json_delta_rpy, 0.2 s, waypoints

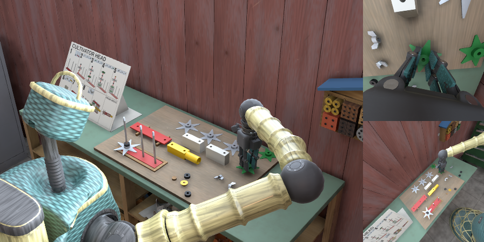R 726 -244 52, -1 1 -100, 88 -47 -1, 21. Camera -588 -949 1194, 67 52 -54, 60 -80 -3

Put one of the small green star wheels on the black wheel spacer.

{"arm": {"position": {"x": -5.6, "y": 16.2, "z": 46.3}, "rotation": {"roll": 0.0, "pitch": 0.0, "yaw": 0.8}, "grip": 0.12}}
